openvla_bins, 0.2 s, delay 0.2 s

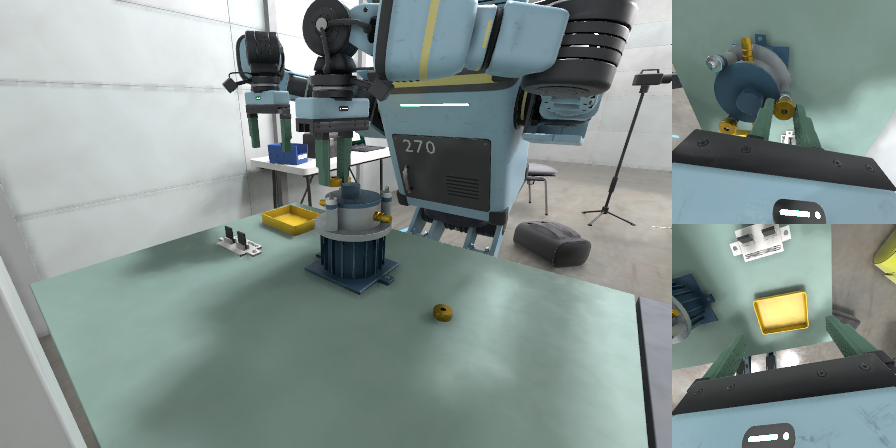R -163 -197 760, 1 93 36, -76 -23 61, 110. L -4 -79 510, 0 93 37, -78 23 -59, 28. Base. Camera 311, -1 -93 -36

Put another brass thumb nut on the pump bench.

128 128 128 128 128 128 255 160 130 118 128 187 151 51 128 128 128
